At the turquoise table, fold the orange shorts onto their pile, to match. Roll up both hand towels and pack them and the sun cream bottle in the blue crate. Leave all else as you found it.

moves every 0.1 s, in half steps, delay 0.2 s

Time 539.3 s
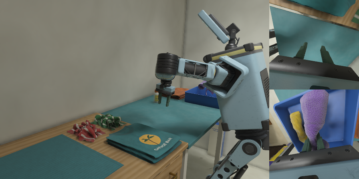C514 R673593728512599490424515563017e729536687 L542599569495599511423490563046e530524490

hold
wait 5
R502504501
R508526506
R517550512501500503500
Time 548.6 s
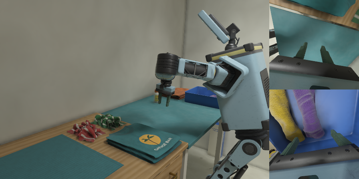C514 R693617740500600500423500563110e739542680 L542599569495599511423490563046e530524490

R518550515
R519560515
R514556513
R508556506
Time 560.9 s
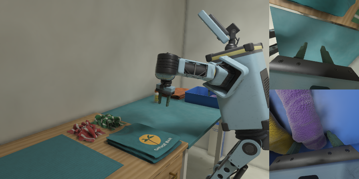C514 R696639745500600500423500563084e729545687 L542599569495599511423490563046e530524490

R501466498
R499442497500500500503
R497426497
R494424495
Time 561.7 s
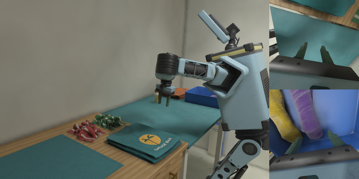C514 R694619743500600500423500563090e736542682 L542599569495599511423490563046e530524490

R455446477
R449448472498500499497
R443450470
R454462477
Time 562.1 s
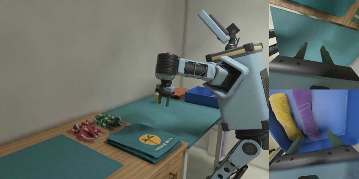C514 R686607739500600501423499564084e738541681 L542599569495599511423490563046e530524490

R476482489
hold
hold
hold
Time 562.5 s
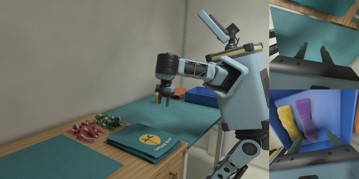C514 R678600735500600500423500564084e736541683 L542599569495599511423490563046e530524490

hold
R472488494502512505500
R444476488504526511500
R431470484504530511500
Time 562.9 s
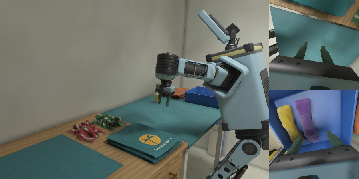C514 R678600735500600500423500564084e736541683 L542599569495599511423490563046e530524490

R431474484504530511500
R428480485504530511500
R427482486503530512500
R427484486503530512500
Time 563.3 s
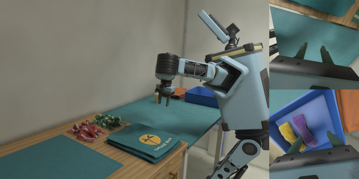C514 R661594731491599505442491581084e731539686 L542599569495599511423490563046e530524490

R425488486503532512500
R423490485504530511500
R423492485504530511500
R423494485504530511500
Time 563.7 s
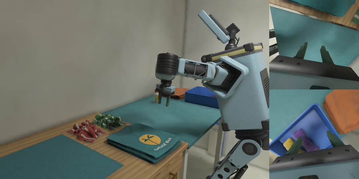C514 R647591728484598509461485591084e726539688 L542599569495599511423490563046e530524490

R421494486503530512500e454490519
R420496488503530512500
R418496487503532512500
R416500486500532515500
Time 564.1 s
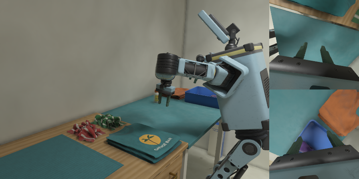C514 R630590725479596515483481597084e717538692 L542599569495599511423490563046e530524490

R414502485498530519500
R414508485498530519500
R410512485497532521500
R408516484497532521500e437504508
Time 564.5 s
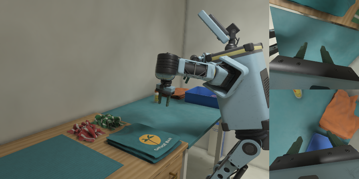C514 R612590721472594520508481598084e706537696 L542599569495599511423490563046e530524490

R408520484499532522500e431504506
R407522486499530522500
R406528485497530521500
R403532486497532521500
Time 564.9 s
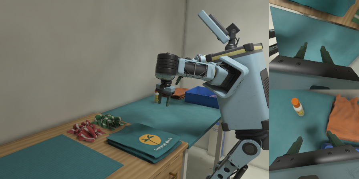C514 R590595717462589527535487593084e688539698 L542599569495599511423489563046e530524490

R401532486497532521500
R401534486499530522500
R409534487500528520500
R442522493499518513500
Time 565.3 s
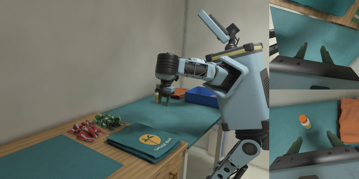C514 R569602714456583534557497582084e670545696 L542599569495599511423490563046e530524490

hold
R501500503
hold
hold
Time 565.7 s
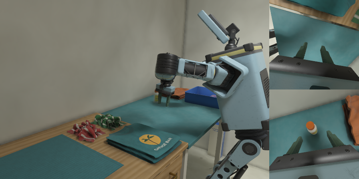C514 R561605713455581537563501577084e663548694 L542599569495599511423489563046e530524490

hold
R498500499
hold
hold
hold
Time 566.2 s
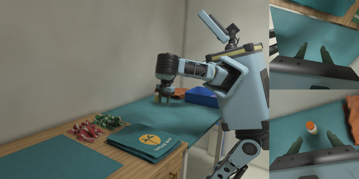C514 R561605713455581537563500577084e663548694 L542599569495599511423490563046e530524490

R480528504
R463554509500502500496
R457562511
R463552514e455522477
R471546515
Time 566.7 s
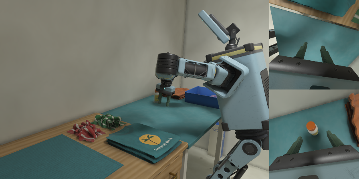C514 R556612714455581537564501577080e656553690 L542599569495599511423490563046e530524490

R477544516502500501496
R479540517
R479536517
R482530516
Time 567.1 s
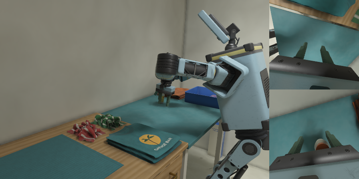C514 R550623717455581537564500577076e648557685 L542599569495599511423489563046e530524490

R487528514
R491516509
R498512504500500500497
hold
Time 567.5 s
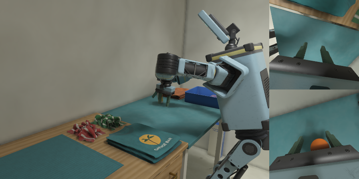C514 R546628720455581537564500577076e643561681 L542599569495599511423489563046e530524490

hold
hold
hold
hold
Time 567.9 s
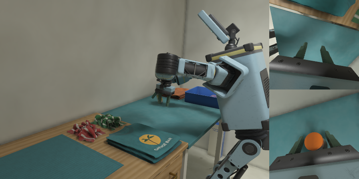C514 R546629720455581537564500577073e643561681 L542599569495599511423490563046e530524490

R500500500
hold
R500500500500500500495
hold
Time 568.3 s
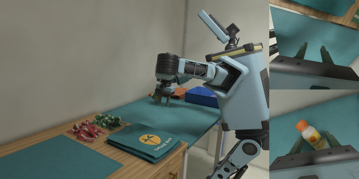C514 R546629720455581537564500577073e643561681 L542599569495599511423490563046e530524490

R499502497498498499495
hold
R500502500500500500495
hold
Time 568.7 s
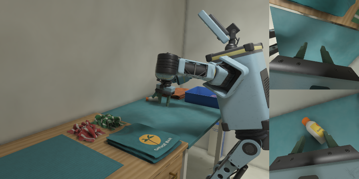C514 R546629720455581537563500577063e643561681 L542599569495599511423490563046e530524490

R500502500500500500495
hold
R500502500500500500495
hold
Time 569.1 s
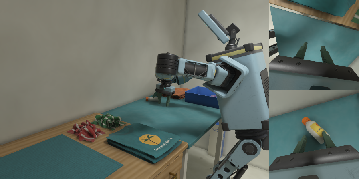C514 R546629720455581537564500577054e643561681 L542599569495599511423490563046e530524490

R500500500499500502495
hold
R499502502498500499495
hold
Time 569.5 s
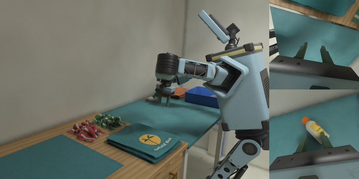C514 R546629720455581537564500577044e643561682 L542599569495599511423490563046e530524490

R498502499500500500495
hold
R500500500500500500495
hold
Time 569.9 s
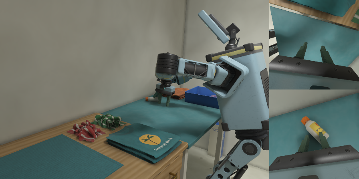C514 R546629720455581537564500577034e643561681 L542599569495599511423490563046e530524490

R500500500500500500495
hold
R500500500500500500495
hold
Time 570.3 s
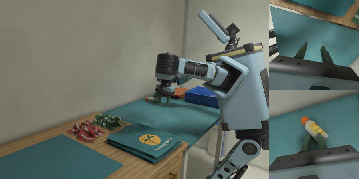C514 R546629720455581537564500577024e643561681 L542599569495599511423490563046e530524490

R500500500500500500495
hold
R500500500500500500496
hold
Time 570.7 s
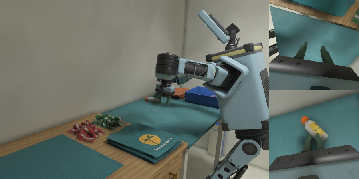C514 R546629720455581537564500577014e643561681 L542599569495599511423490563046e530524490

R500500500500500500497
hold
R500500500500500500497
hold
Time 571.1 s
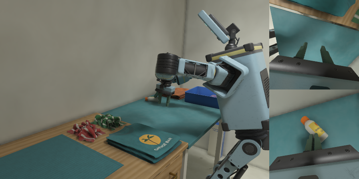C514 R546629720455581537564500577004e643561681 L542599569495599511423490563046e530524490

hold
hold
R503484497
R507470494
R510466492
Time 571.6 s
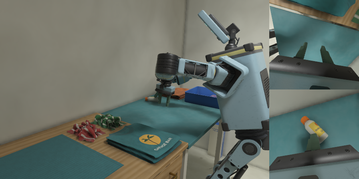C514 R546629720455581537564500577000e643561681 L542599569495599511423490563046e530524490

R514474489498498499517
R512478488498488499500
R515480487497476497529
R520486485496470494500
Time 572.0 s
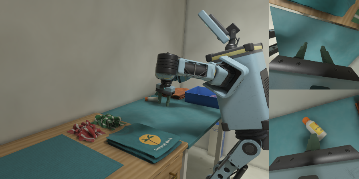C514 R549622718455581536563500578011e648557686 L542599569495599511423490563046e530524490

R522486486496470494520
R526488487496470494500
R530488487498470495521
R533490486498468495500
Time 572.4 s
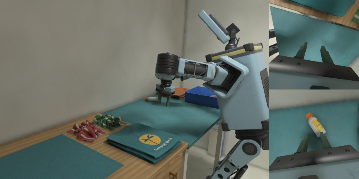C514 R553618715451584525545500589051e655554690 L542599569495599511423490563046e530524490

R534492487496468494520
R539496487497470492500
R538500489496472494500
R524500491497482497500
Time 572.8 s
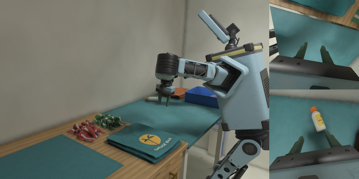C514 R559617713451586514526500597081e661553692 L542599569495599511423490563046e530524490

hold
hold
hold
B504500500
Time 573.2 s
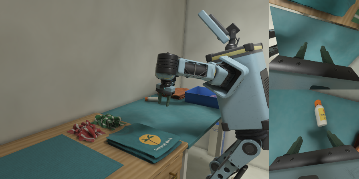C514 R565616711452587506512500599084e666553694 L542599569495599511423490563046e530524490

B517500500
B531500500
B540500500
B538500500
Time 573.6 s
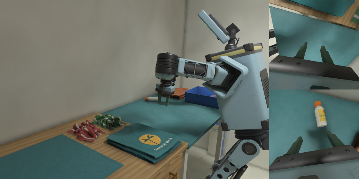C514 R563615712452587506513500599084e664553695 L541598570495599511423489563046e528524491

B525500500
hold
R510490493
hold
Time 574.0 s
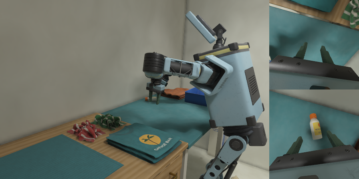C514 R550617724452588506513501599084e652553705 L527599582496599510423490563046e517524501

hold
hold
hold
hold
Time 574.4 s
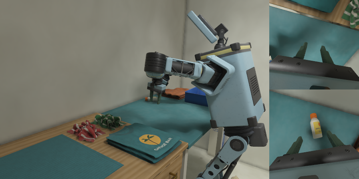C514 R552616722452587506513500599084e653553705 L529599580495599511423489563046e517524500

hold
hold
hold
R492520503
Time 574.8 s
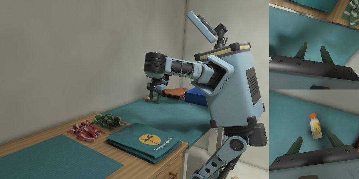C514 R551616722452587506513500599084e653553705 L529599580495599511423489563046e517524500

R486538507
R481546507
R481542509500500500497
R481540507501500498497
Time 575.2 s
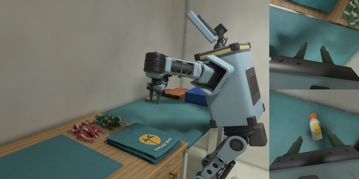C514 R550620723452587506513500599084e650555704 L529599580495599511423490563046e517524501

R484538506
R483536503
R485536504
R482532505
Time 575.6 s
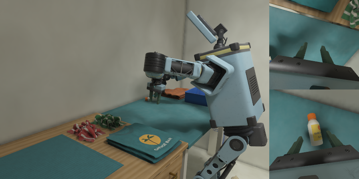C514 R546629725453588506512500599081e644560700 L528599580495599511423490563046e517524501

R483530503500500500497
R482528501
R484526501
R491516500
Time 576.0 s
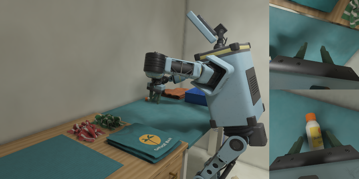C514 R542636725453588506512500599078e637565696 L528599580495599511423490563046e517524501

hold
hold
R500500500
R500500500500500500495
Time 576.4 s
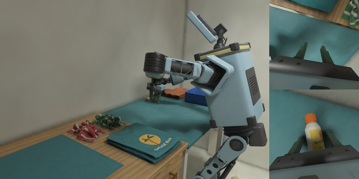C514 R540640725453588506512500599078e634567693 L528599580495599511423490563046e517524501

hold
R500500500500500500495
hold
R500500500500500500495
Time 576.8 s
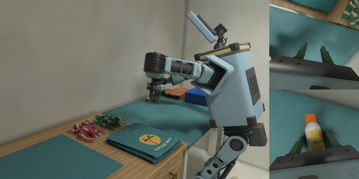C514 R540640725453588506512500599068e634567693 L528599580495599511423490563046e517524501

hold
R500500500500500500495
hold
R500500500500500500495
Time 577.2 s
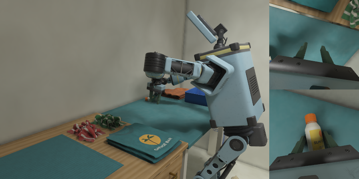C514 R540640725453588506512500599063e634567693 L528599580495599511423490563046e517524501

hold
R500500500500500500495
hold
R500500500500500500495
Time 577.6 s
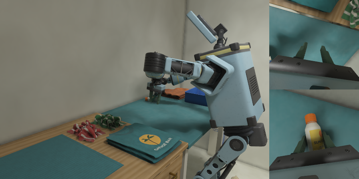C514 R540640725453588506512500599053e634567693 L528599580495599511423490563046e517524501

hold
hold
hold
R505474498500500500495
R512446499
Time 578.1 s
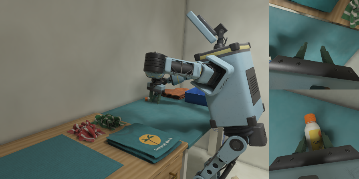C514 R540640725453588506512500599047e634567693 L528599580495599511423490563046e517524501

R518430499
R525434498500502500500
R529436500499512502500
R532436502500522500500
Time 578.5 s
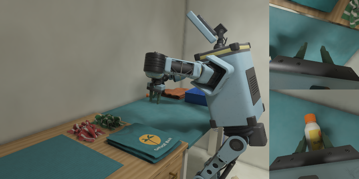C514 R543629725453588506513500599047e639562698 L528599580495599511423490563046e517524500

R539440500500526500500
R546440501500528500500
R552442502500528500500
R558442502500528500500
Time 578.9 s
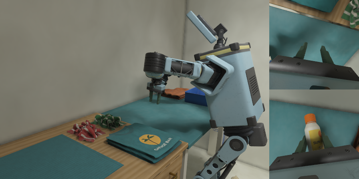C514 R552614725454588515531500595047e653552705 L528599580495599511423490563046e517524500

R565444501498528499500e560464514
R564448500498526499500e557466511
R541468501500516500500
R515490500
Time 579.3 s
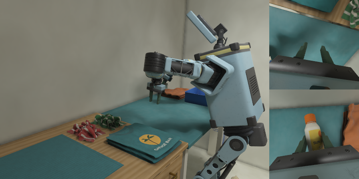C514 R565602726458588524549500587047e665544708 L528599580495599511423489563046e517524500

hold
hold
R532494508500514500500
R568488516500528500500
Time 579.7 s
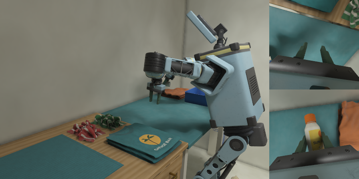C514 R567601726459588525551500586047e667544708 L528599580495599511423490563046e517524500

R581486520499534502500
R579490519500534500500
R578494518500534500500
R576494517500536500500
